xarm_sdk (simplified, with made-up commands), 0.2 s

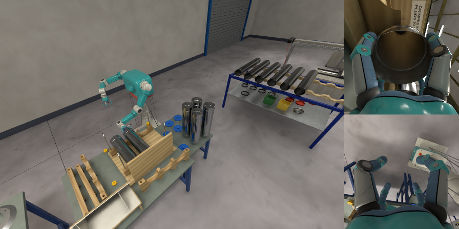R 453 -138 345, 0 0 -100, -87 49 0, 79, tips 0 -46 123, 47 0 123, 0 46 123, -47 0 123. L 487 463 255, 0 100 1, -72 -1 70, 126, tips 0 69 123, 69 0 123, 0 -70 123, -69 0 123. Base. Camera 843 1689 1464, -50 -59 -64, -74 67 -4
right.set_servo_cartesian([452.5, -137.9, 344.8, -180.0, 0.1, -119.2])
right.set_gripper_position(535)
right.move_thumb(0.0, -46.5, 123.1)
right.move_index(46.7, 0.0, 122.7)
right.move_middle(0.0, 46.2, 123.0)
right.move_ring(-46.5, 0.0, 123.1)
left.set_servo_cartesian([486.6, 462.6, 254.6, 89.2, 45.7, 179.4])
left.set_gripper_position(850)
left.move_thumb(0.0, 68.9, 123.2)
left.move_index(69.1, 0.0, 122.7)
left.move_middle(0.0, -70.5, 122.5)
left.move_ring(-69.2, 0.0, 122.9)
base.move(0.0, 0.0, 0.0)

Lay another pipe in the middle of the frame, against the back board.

right.set_servo_cartesian([452.1, -137.3, 345.2, -180.0, 0.1, -119.2])
right.set_gripper_position(536)
right.move_thumb(0.0, -46.7, 123.1)
right.move_index(47.0, 0.0, 122.7)
right.move_middle(0.0, 46.3, 123.0)
right.move_ring(-46.8, 0.0, 123.1)
left.set_servo_cartesian([484.0, 465.1, 254.0, 90.0, 45.7, 179.8])
left.move_thumb(0.0, 71.4, 123.7)
left.move_index(71.9, 0.0, 123.7)
left.move_middle(0.0, -72.5, 123.5)
left.move_ring(-71.1, 0.0, 123.9)
